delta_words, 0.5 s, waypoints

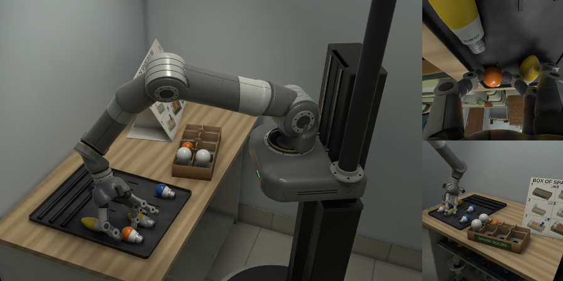R -240 1122 1157, 35 88 -32, 64 2 77, 37, tips 0 -31 176, 30 108 170, 0 30 178, -30 111 168. Base. Camera 1160, 1 56 83, 100 -3 0

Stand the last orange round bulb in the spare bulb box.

R up 9 close 15t500508498i500501499m500489497r500497501 B500500500
